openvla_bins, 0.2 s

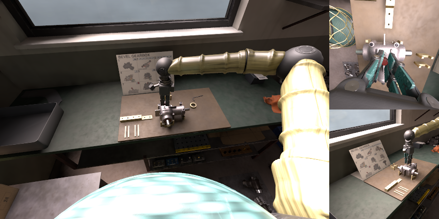R 3 -45 799, 0 66 75, 10 -74 66, 14. Base. Head -2 49. Camera 736, 0 -66 -75

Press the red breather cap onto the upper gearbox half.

126 129 127 128 128 129 19 128 128 128 128 128
